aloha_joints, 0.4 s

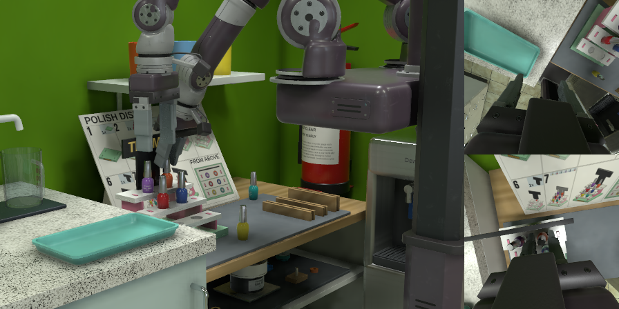R joints -42 47 37 61 -44 22 80, 495 122 178, 40 1 -91, 3 -100 0, 27. L joints 36 0 46 113 1 21 -20, 278 349 277, 0 0 -100, 30 -96 0, 73. Torso joints 853. Base. Camera -646 1193 493, 65 -74 -19, -75 -66 0
[0.634, -0.002, 0.806, 1.964, 0.010, 0.374, -0.342, 0.78, -0.729, 0.819, 0.654, 1.062, -0.774, 0.380, 1.392, 0.29, 0.853, 0.000, 0.000, 0.000]

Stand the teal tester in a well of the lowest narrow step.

[0.634, -0.003, 0.806, 1.965, 0.010, 0.374, -0.342, 0.78, -0.720, 0.668, 0.579, 1.201, -0.633, 0.449, 1.230, 0.29, 0.853, 0.000, 0.000, 0.000]
